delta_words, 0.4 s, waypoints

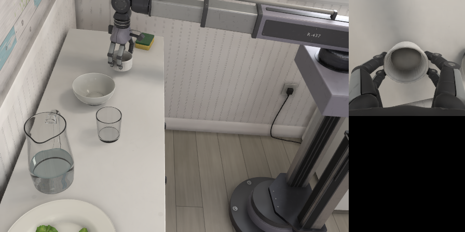R -120 800 1234, -1 100 0, -32 0 -95, 74, tips 19 -47 146, 18 43 146, -18 43 146, -18 -46 146. Camera 857, 8 65 75, 99 -11 0

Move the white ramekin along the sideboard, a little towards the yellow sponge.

R left 33 away 47 cw 7 close 15t500515499i500474495m500474496r500529496
